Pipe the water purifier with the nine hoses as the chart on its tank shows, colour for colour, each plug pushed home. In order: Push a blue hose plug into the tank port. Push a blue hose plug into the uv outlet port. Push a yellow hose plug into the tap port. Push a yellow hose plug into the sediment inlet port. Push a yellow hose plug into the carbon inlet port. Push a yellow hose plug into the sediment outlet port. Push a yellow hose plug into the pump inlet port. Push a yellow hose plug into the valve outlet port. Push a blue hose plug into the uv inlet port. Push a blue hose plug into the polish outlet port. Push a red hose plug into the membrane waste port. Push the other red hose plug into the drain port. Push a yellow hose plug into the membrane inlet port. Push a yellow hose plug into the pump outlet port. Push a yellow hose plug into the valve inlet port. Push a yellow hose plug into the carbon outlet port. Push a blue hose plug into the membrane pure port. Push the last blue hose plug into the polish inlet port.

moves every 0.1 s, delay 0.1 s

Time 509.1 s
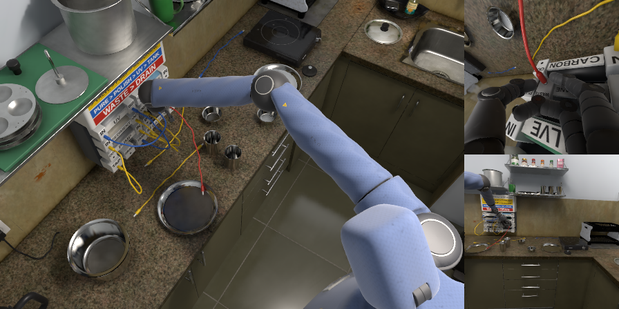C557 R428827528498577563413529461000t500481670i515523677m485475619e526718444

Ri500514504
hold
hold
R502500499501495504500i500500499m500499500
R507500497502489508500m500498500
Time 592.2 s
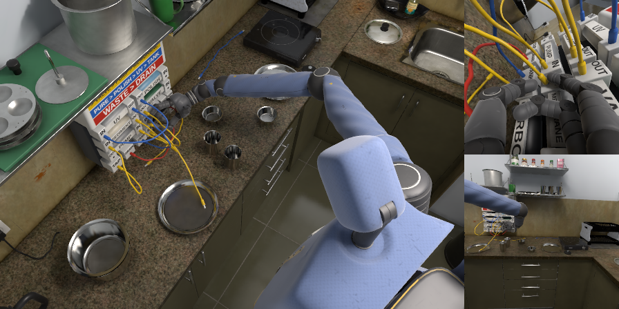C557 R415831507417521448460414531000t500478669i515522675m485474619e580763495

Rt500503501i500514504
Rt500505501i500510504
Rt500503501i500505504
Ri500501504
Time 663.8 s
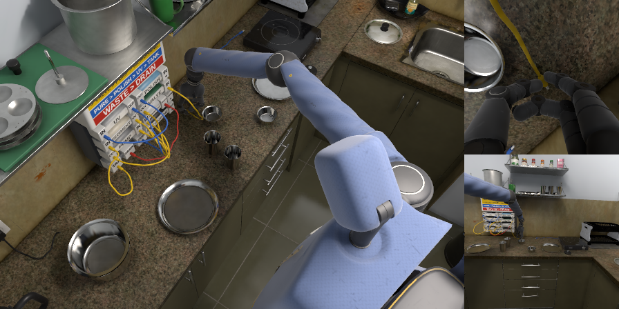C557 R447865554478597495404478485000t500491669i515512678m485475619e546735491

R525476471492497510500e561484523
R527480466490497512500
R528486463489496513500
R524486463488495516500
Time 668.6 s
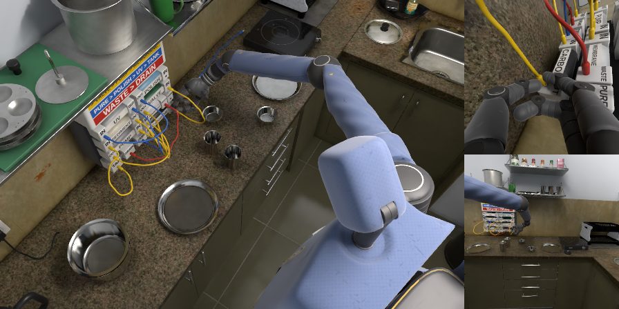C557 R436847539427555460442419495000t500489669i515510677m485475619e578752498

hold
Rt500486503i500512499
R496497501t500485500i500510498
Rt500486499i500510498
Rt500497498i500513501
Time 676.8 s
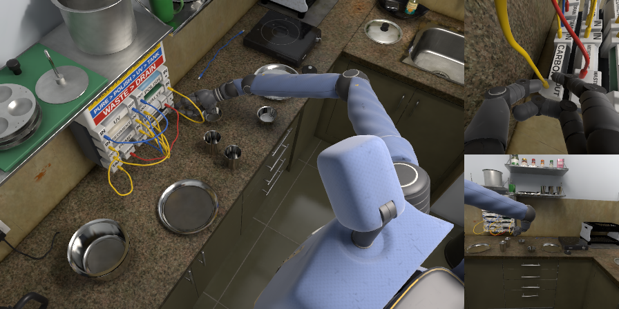C557 R439847536409537483463407496000t500490669i515528678m485475619e606767496

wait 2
R504497500
R510494502
R519489503
R527484503
R538484505
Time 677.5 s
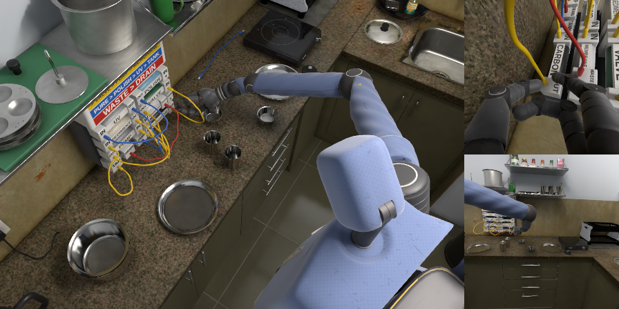C557 R445845537409537483463407496000t500490669i515528678m485475619e613764496

R547486505e536487500
R552488506499500498500
R551487504498502496500
R544488498495506489500
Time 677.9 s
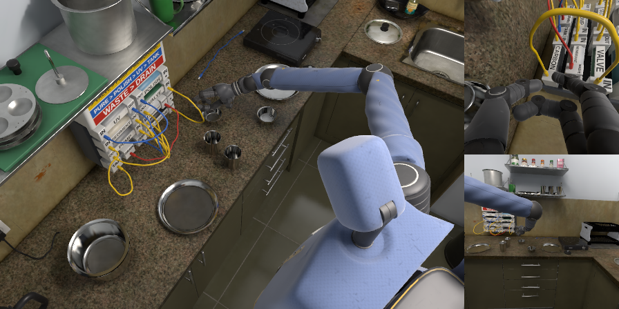C557 R464840540409538484461408497000t500490669i515528678m485475619e631757495

R538492492493511482500
R531494488492514479500
R529495487493516478500e515474501
R527496487494517479500e510477501
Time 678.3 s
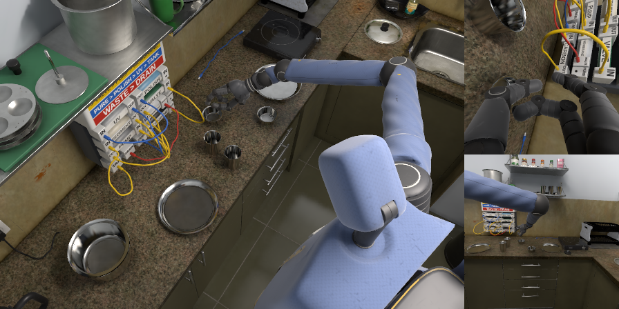C557 R480838537419558494442420515000t500490669i515528678m485475619e644747494

R526496487494518479500e504479502
R526497487495519480500
R525497487497521481500
R524498487499522482500
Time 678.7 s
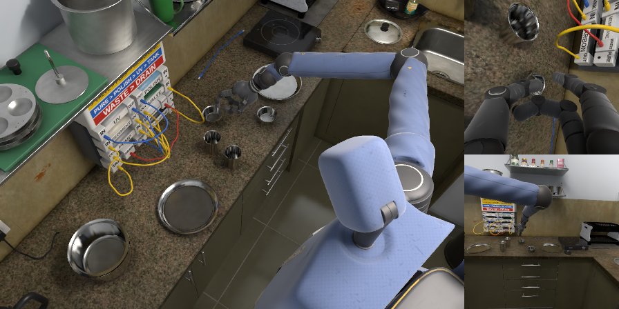C557 R492837533438578508430440538000t500490669i515528678m485475619e646739495

R522497488500521483500
R519497489501520485500
R516497490501518488500
R513498491502515490500
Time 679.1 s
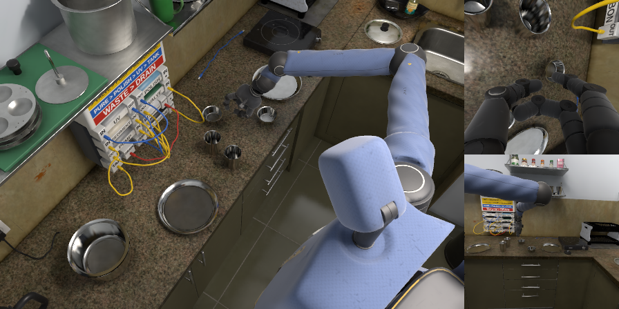C557 R502837529460589523433455559000t500490669i515528678m485475619e641736497

R511499493502512492500e481496505
R506498495502508494500e485494505
R504498496501505496500e489497503
hold
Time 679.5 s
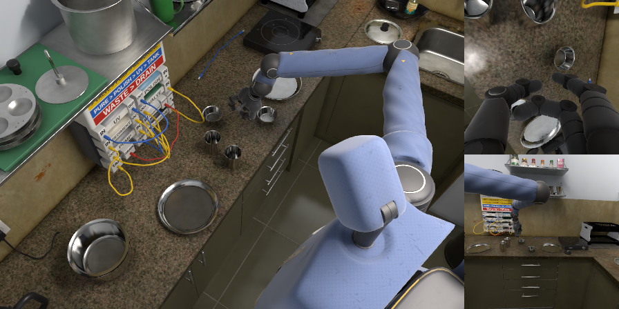C557 R507838527472591530439459568000t500490669i515528678m485475619e636734498

hold
hold
hold
hold
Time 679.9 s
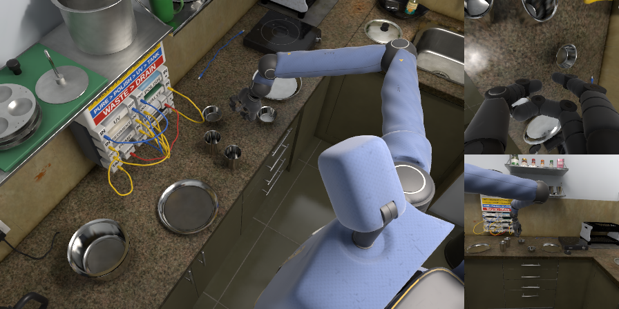C557 R507838527474592530439460568000t500490669i515528678m485475619e635734498

R499498498
hold
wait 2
B500499500
B501496502
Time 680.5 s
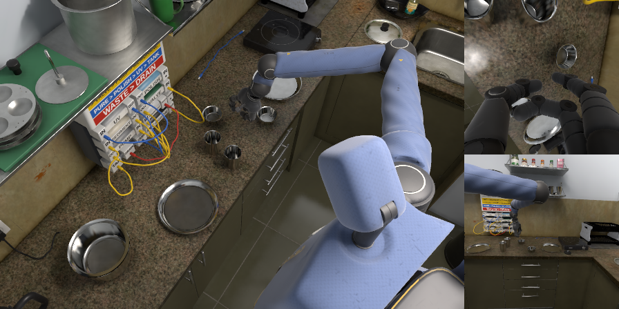C557 R507838527474592530439460568000t500490669i515528678m485475619e635734498

B501491504
B502486505
B503481507
B504477509
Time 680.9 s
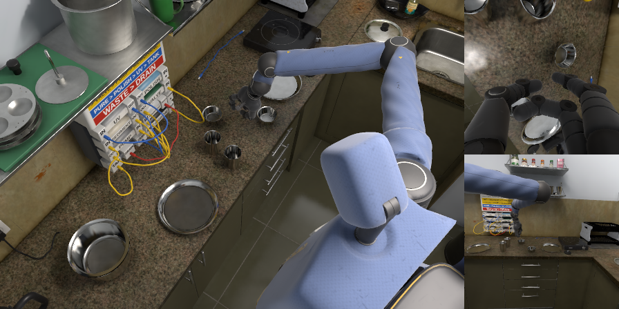C557 R507837530473592530438460567000t500490669i515528678m485475619e636734504

B504473510
B505469512
B505465514
B506462515
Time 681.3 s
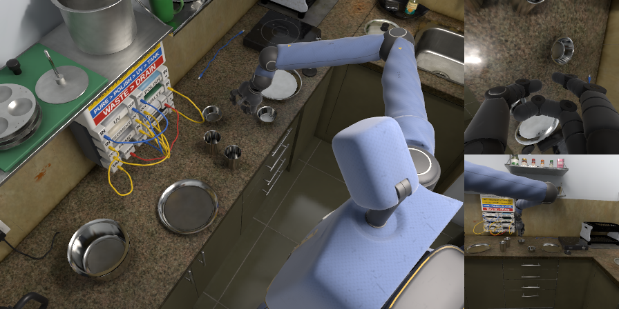C557 R508838538472592529436460565000t500490669i515528678m485475619e637734516

B507459516
B507456516
B507454517
B507454518
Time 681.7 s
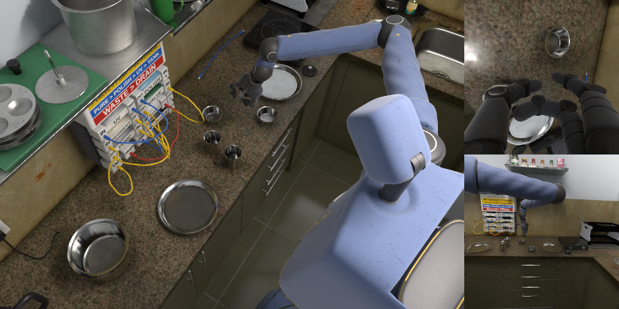C557 R509838549471592528433460562000t500490669i515528678m485475619e639734533

B508452519
B508451519
B508451519
B508453518
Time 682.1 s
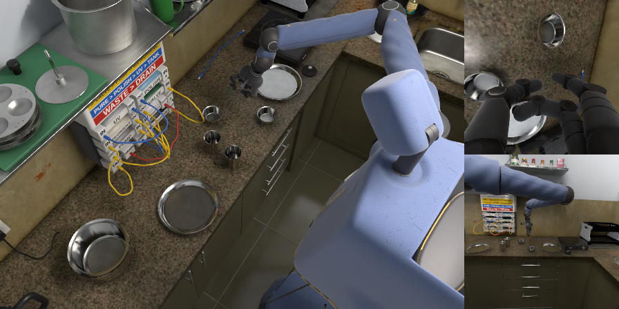C557 R508838561469592526429460558000t500490669i515528678m485475619e639734553

B508453518
B507454518
B507456517
B507459516
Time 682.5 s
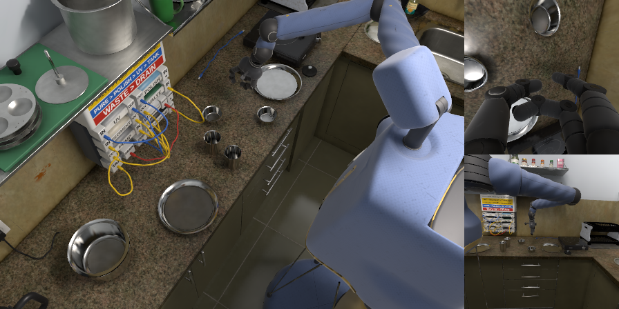C557 R507838573468592524426460554000t500490669i515528678m485475619e638734571

B506462515
B505465513
B505469512
B504473511
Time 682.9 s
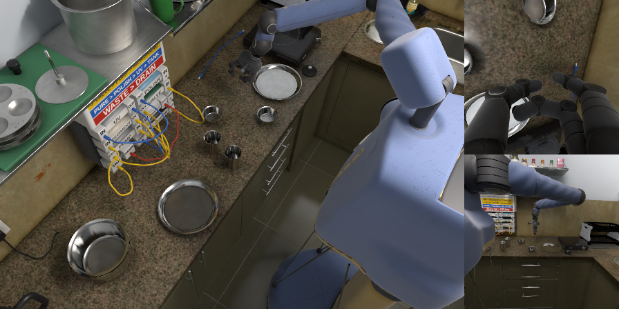C557 R506838582467592523424460551000t500490669i515528678m485475619e637734586

B504477509
B503481507
B502486505
B501490504
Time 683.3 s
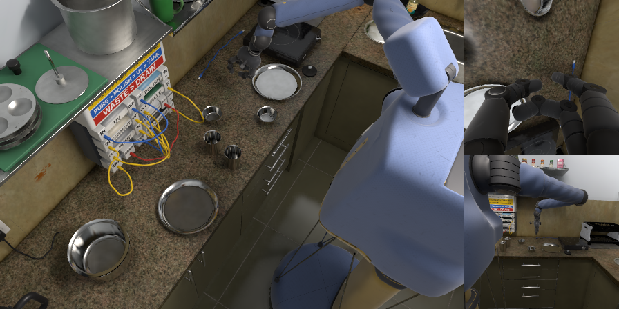C557 R505838587467592522423460550000t500490669i515528678m485475619e636734593

hold
R500498498
hold
hold
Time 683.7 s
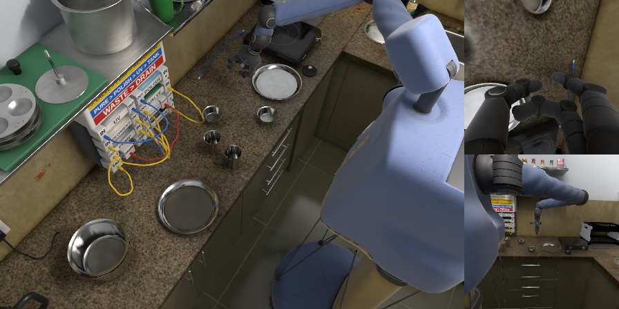C557 R505837587467592522423460549000t500490669i515528678m485475619e636734595

hold
hold
R497500501500501500500
R492501503501502499500
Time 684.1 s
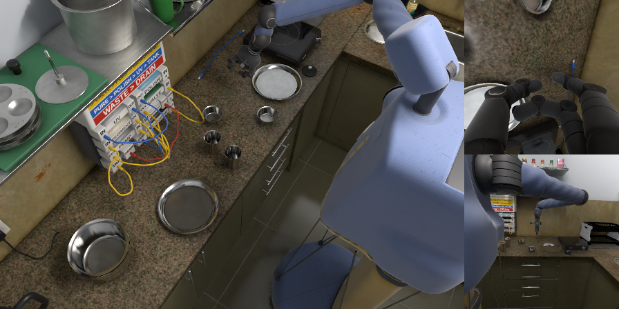C557 R505838588467592522423460550000t500490669i515528678m485475619e636735594

R485504506502503498500
R479507511502505498500
R471511516503506498500
R465513520504508497500e452508493
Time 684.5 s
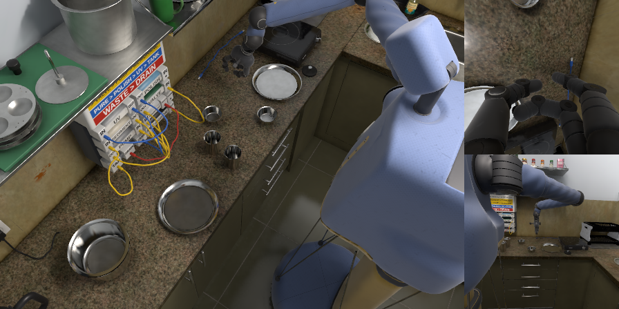C557 R496841593471592527425461554000t500490669i515528678m485475619e624737593

R461516521504509497500e445507490
R459517523505509497500e443509487
R460519524505509497500e443511484
R461520523506509497500
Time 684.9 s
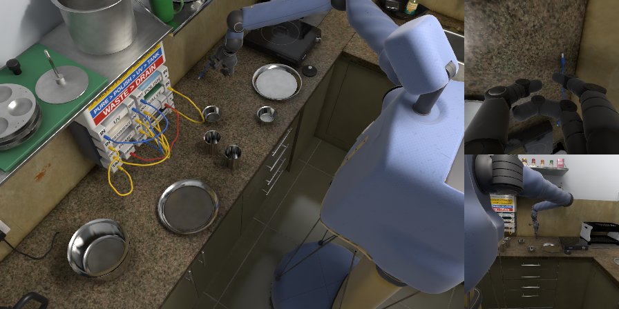C557 R480850604479592534431462561000t500490669i515528678m485475619e601740588

R464521522506509498500
R467522520505508499500
R473522518505507499500
R478521515504505499500
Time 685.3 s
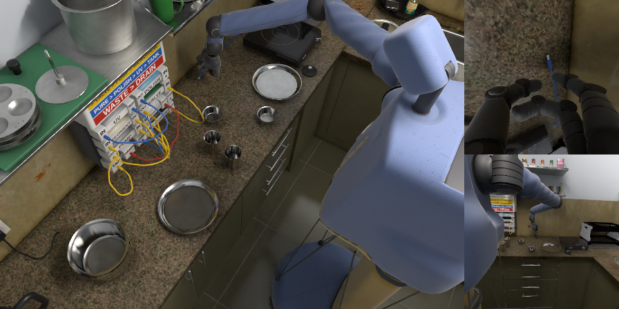C557 R466859613487590541437460567000t500490669i515528678m485475619e581746580

R486519511504503500500e473512484
R491516508503502500500
R496511505
R499507501
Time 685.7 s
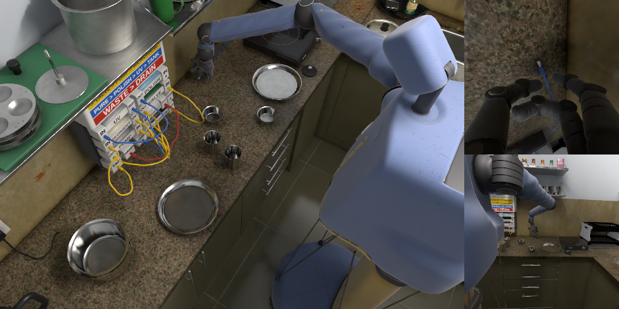C557 R461867617489589544439459568000t500490669i515528678m485475619e572750575

R501503500
R501500499
hold
hold
hold
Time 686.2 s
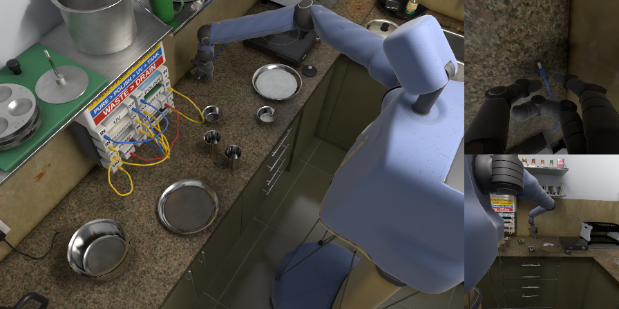C557 R461868618489589545439458567000t500490669i515528678m485475619e572751575

hold
hold
R502498499
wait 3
R499503500500502500500
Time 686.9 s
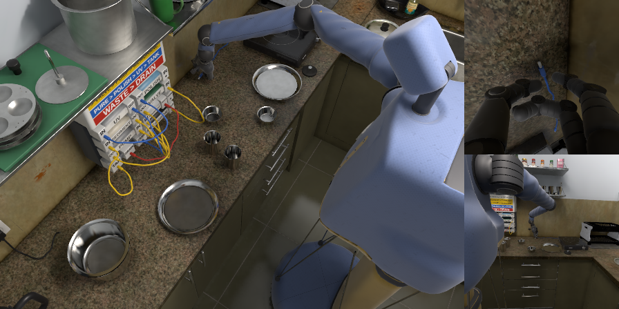C557 R461868618489589545439458567000t500490669i515528678m485475619e573751575

R498507502500504500500
R498512503
R498513502501502500500
R500511502
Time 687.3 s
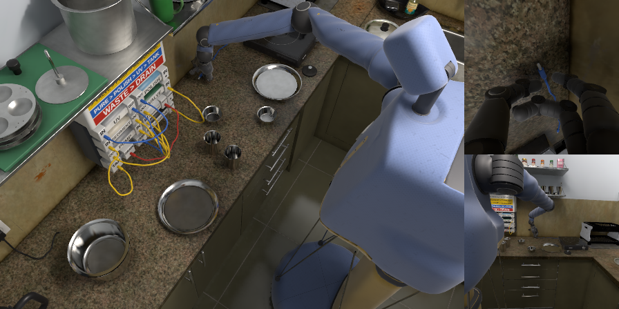C557 R461873619491589545441459570000t500490669i515528678m485475619e569754572

R501505501
R501501499
R501500498t500501497
Rt500501496
